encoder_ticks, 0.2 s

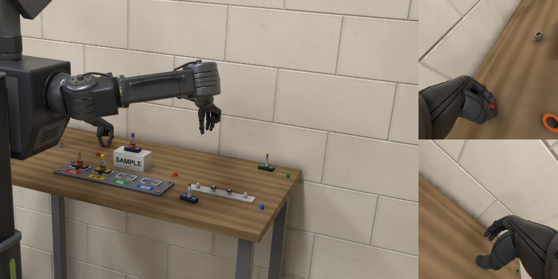R joints 107 57 -120 90 71 -45 49, 618 -336 1014, 0 0 -100, 100 -8 0, 38, tips 13 14 105, 20 64 105, 5 65 105, -9 33 56, -18 32 50. L joints 84 23 -114 67 77 -28 27, 650 88 876, 0 0 -100, -87 50 0, 6, tips 13 -28 105, 20 -47 105, 5 -46 105, -8 -34 55, -18 -33 50. Torso joints 765. Base. Camera -1048 -973 1567, 89 33 -31, 37 -93 5
3266,2691,678,3067,2861,1532,2604,38,13,14,105,20,64,105,5,65,105,-9,33,56,-18,32,50,3004,2313,746,2812,2924,1729,2359,6,13,-28,105,20,-47,105,5,-46,105,-8,-34,55,-18,-33,50,765,0,0,2048

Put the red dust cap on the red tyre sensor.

3266,2691,678,3068,2861,1532,2604,38,13,14,105,20,64,105,5,64,105,-9,33,56,-18,32,50,3012,2318,748,2823,2924,1722,2363,0,14,-37,102,19,-43,104,5,-43,104,-8,-34,53,-18,-33,48,765,0,0,2048
